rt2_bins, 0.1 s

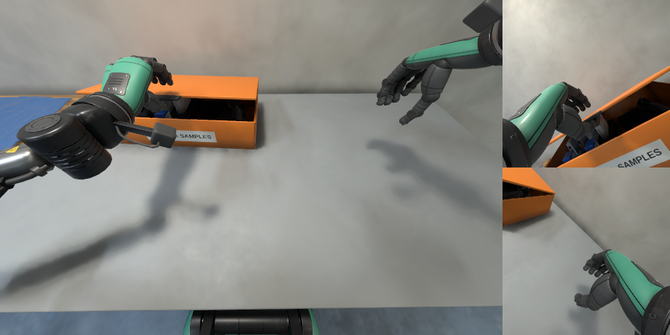R 504 -299 162, -1 0 -100, 99 14 -1, 52, tips 14 14 124, 21 80 125, 4 80 125, -13 81 121, -28 83 109. L 552 186 171, 76 -5 -65, -65 5 -76, 28, tips 15 -26 124, 21 -68 125, 4 -68 125, -12 -70 122, -27 -71 109. Base. Head 0 38. Camera 198 0 368, 60 0 -80, 0 -100 0

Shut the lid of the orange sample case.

0 128 128 128 128 128 128 118 128 128 128 128 128 128 128 128 128 128 128 128 128 128 128 127 128 124 128 127 128 183 128 128 128 128 128 128 128 128 128 128 128 128 128 128 128 128 128 128 128 128
